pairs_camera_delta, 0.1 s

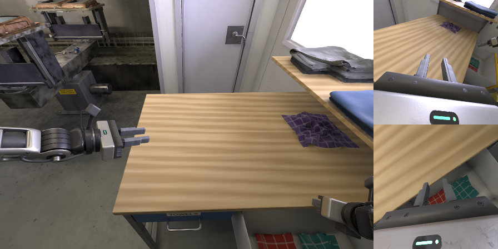R 413 243 471, 21 26 94, 93 24 -27, 33. L -135 33 486, 81 -6 58, 49 60 -63, 31. Base. Head 0 43. Camera 1361, 0 -73 -68

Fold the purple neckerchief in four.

R: position x=+11 y=-34 z=+29 rotation rx=+4.0 ry=+6.8 rz=+3.7 | L: position x=+0 y=+0 z=+0 | base forward=+0 left=+0 turn_left=+0.0
